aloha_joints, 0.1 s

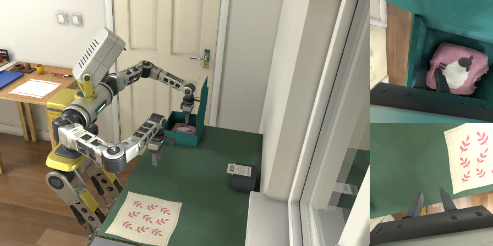R joints 88 28 -84 106 -91 95 -99, 403 -65 152, 0 1 -100, -5 -100 -1, 41. L joints 99 74 -117 81 95 -72 7, 427 492 58, 0 0 -100, 0 -100 0, 21. Torso joints 371. Base. Camera 783 -1314 1124, -17 84 -51, 97 23 5
[1.731, 1.285, -2.041, 1.422, 1.665, -1.263, 0.116, 0.19, 1.532, 0.481, -1.473, 1.842, -1.582, 1.651, -1.732, 0.37, 0.371, 0.000, 0.000, 0.000]

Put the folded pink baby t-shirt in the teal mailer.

[1.860, 1.306, -2.084, 1.457, 1.673, -1.348, 0.121, 0.20, 1.533, 0.481, -1.473, 1.842, -1.582, 1.651, -1.732, 0.37, 0.371, 0.000, 0.000, 0.000]
